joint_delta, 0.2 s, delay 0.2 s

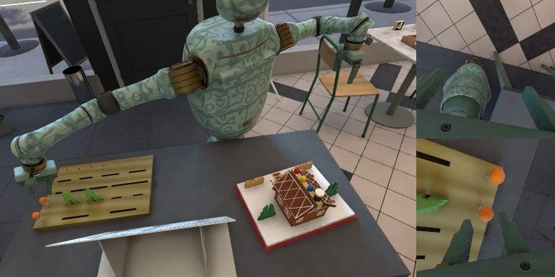R joints 124 136 -95 66 89 -91 -42, -36 -828 80, 0 -32 -95, -1 -95 32, 38. L joints 137 103 -111 132 147 -137 145, 298 433 200, 0 0 -100, 88 -48 0, 110. Torso joints 295. Base. Camera 736 -600 763, -61 40 -69, 60 80 -7

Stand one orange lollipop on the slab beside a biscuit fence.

R507496491491490513493500 L500499501500501500501500 B500500500
